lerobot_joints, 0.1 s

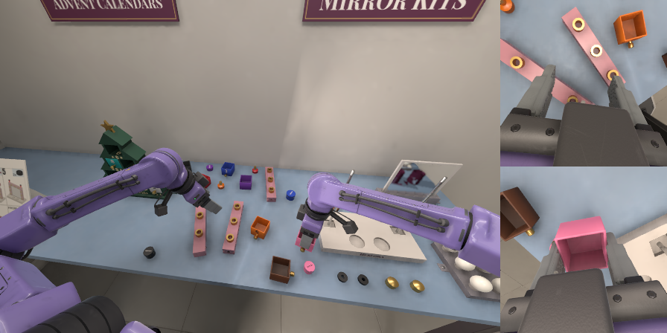R joints 107 18 69 92 -48 -89 11, 487 -18 939, 0 0 -100, 99 -11 0, 55. L joints 137 94 54 133 -65 -86 36, 438 297 1021, 40 -23 -89, -50 -86 0, 72. Torso joints 741. Base. Camera 130 33 1469, 72 30 -62, 38 -93 0
{"right_j1.pos": 107.1, "right_j2.pos": 18.1, "right_j3.pos": 69.0, "right_j4.pos": 92.3, "right_j5.pos": -47.6, "right_j6.pos": -88.7, "right_j7.pos": 11.5, "right_grip.pos": 58, "left_j1.pos": 136.9, "left_j2.pos": 94.1, "left_j3.pos": 53.8, "left_j4.pos": 133.3, "left_j5.pos": -65.1, "left_j6.pos": -86.2, "left_j7.pos": 35.9, "left_grip.pos": 76, "t1.pos": 740.7, "forward.pos": 0.0, "left.pos": 0.0, "turn_left.pos": 0.0}

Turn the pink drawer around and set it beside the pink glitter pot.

{"right_j1.pos": 103.9, "right_j2.pos": 14.2, "right_j3.pos": 70.9, "right_j4.pos": 89.2, "right_j5.pos": -49.4, "right_j6.pos": -89.5, "right_j7.pos": 3.3, "right_grip.pos": 55, "left_j1.pos": 136.9, "left_j2.pos": 94.2, "left_j3.pos": 53.8, "left_j4.pos": 133.4, "left_j5.pos": -65.2, "left_j6.pos": -86.1, "left_j7.pos": 35.8, "left_grip.pos": 76, "t1.pos": 741.2, "forward.pos": -0.1, "left.pos": 0.0, "turn_left.pos": 0.0}
